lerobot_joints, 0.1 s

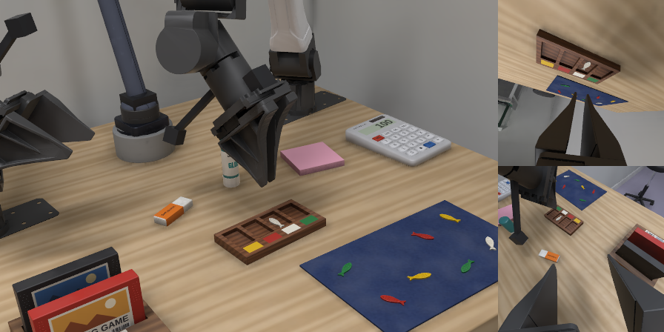R joints -24 -74 152 71 46 120, 211 -207 156, 62 48 -61, 70 -70 16, 75. L joints 60 19 97 48 128 67, 323 -10 74, 64 12 -76, -22 98 -3, 14. Camera 901 -485 468, -70 55 -45, 64 77 -6
{"right_j1.pos": -23.7, "right_j2.pos": -74.0, "right_j3.pos": 151.6, "right_j4.pos": 70.7, "right_j5.pos": 46.0, "right_j6.pos": 120.0, "right_grip.pos": 100, "left_j1.pos": 59.9, "left_j2.pos": 18.6, "left_j3.pos": 97.1, "left_j4.pos": 48.0, "left_j5.pos": 127.7, "left_j6.pos": 67.4, "left_grip.pos": 19}

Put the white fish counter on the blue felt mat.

{"right_j1.pos": -23.7, "right_j2.pos": -74.0, "right_j3.pos": 151.6, "right_j4.pos": 70.7, "right_j5.pos": 46.0, "right_j6.pos": 120.0, "right_grip.pos": 100, "left_j1.pos": 59.9, "left_j2.pos": 19.8, "left_j3.pos": 97.1, "left_j4.pos": 47.6, "left_j5.pos": 127.7, "left_j6.pos": 67.3, "left_grip.pos": 19}
